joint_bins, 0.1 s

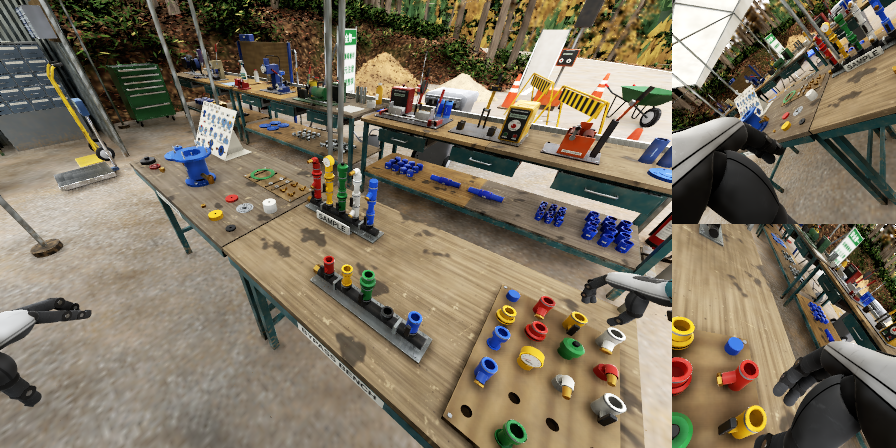R joints -5 60 28 69 76 -61 -33, 378 -669 112, 0 1 -100, 100 -6 0, 42, tips 15 18 125, 24 75 125, 6 75 125. L joints 102 111 -110 139 46 -38 41, 373 389 229, 26 -2 -97, -96 10 -26, 96, tips 15 12 123, 21 -106 124, 4 -106 125. Torso joints 367. Base. Head -8 38. Camera 134 -12 620, 78 -11 -61, -14 -99 0

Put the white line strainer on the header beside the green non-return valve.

133 128 128 112 133 128 112 111 128 128 128 128 128 128 128 128 128 128 128 128 128 128 128 128 255 128 128 128 128 128 128 128 128 128 128 128 128 128 128 128
